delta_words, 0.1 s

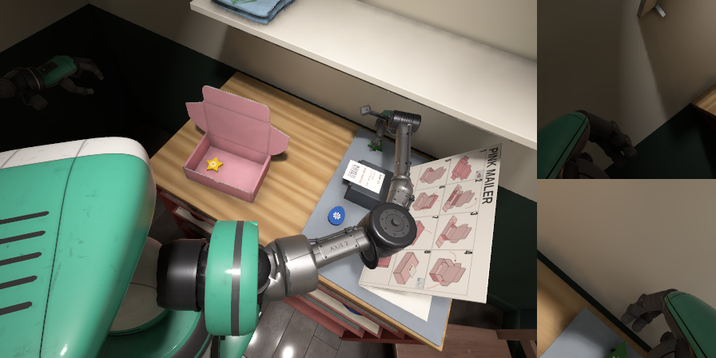R 418 717 605, 0 100 5, 39 -5 92, 76, tips 15 1 124, 24 92 125, 6 92 126, -10 40 66, -22 39 60. L -496 599 663, 31 85 43, -49 53 -69, 36, tips 15 -21 124, 24 -72 125, 6 -73 125, -10 -40 66, -21 -39 60. Base. Camera 1640, 5 87 50, 100 -6 0

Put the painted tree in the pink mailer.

R right 20 down 27 away 4 tipnear 2 cw 2 tipleft 1t500500500i500500500m500500500r500500500l500500500 L right 0 tipaway 0 open 1t500501500i500501500m500500500r500499499l500500500 B500500500
